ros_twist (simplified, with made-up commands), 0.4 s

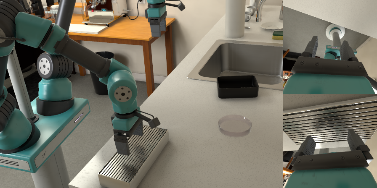R 594 -248 79, 2 0 -100, -5 -100 0, 94. L 535 269 264, 2 0 -100, 2 -100 0, 66. Camera 987 -1039 715, -35 81 -47, 93 35 -10

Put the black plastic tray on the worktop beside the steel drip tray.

right_twist: {linear: {x: -0.088, y: -0.003, z: 0.168}, angular: {x: 0.00, y: -0.13, z: 0.10}}
right_gripper: {position: 0.094}
left_twist: {linear: {x: 0.192, y: 0.034, z: -0.121}, angular: {x: 0.00, y: -0.10, z: 0.16}}
left_gripper: {position: 0.040}
